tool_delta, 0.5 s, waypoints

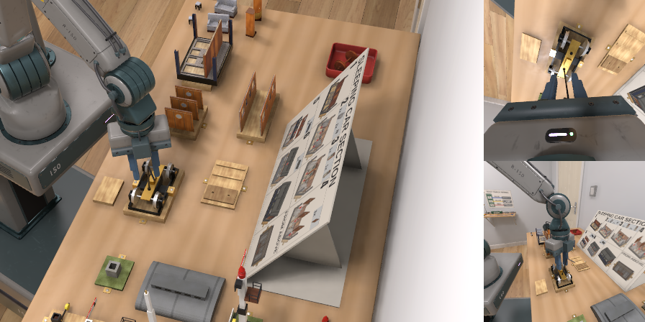R -203 1091 876, 2 100 -10, 98 0 21, 28. Camera 1190, -1 77 64, 100 1 0

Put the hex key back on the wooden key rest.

R504504512514476565500
